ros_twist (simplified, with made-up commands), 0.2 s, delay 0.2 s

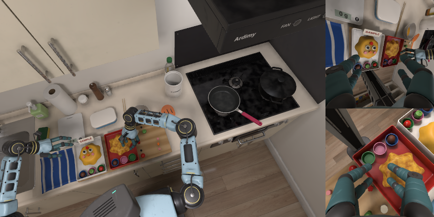R 441 -8 967, -38 33 -86, 65 76 1, 32, tips 18 -24 132, 19 24 131, -19 24 131, -19 -24 131. L 482 297 1111, 9 -52 -85, 15 -83 53, 86, tips 19 51 131, 19 -51 131, -19 -51 131, -19 51 131. Base. Camera 60 -159 2061, 44 -9 -89, -30 -95 -5

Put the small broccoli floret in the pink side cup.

right_twist: {linear: {x: 0.095, y: -0.158, z: -0.025}, angular: {x: 0.00, y: 0.00, z: 0.00}}
right_gripper: {position: 0.032}
right_thumb: {thumb_x: 0.000, thumb_y: 0.000, thumb_z: 0.000}
right_index: {index_x: 0.000, index_y: 0.000, index_z: 0.000}
right_middle: {middle_x: 0.000, middle_y: 0.000, middle_z: 0.000}
right_ring: {ring_x: 0.000, ring_y: 0.000, ring_z: 0.000}
left_twist: {linear: {x: 0.000, y: 0.000, z: 0.000}, angular: {x: 0.00, y: 0.00, z: 0.00}}
left_gripper: {position: 0.087}
left_thumb: {thumb_x: 0.000, thumb_y: 0.000, thumb_z: 0.000}
left_index: {index_x: 0.000, index_y: 0.000, index_z: 0.000}
left_middle: {middle_x: 0.000, middle_y: 0.000, middle_z: 0.000}
left_ring: {ring_x: 0.000, ring_y: 0.000, ring_z: 0.000}
cmd_vel: {linear: {x: 0.000, y: 0.000}, angular: {z: 0.00}}
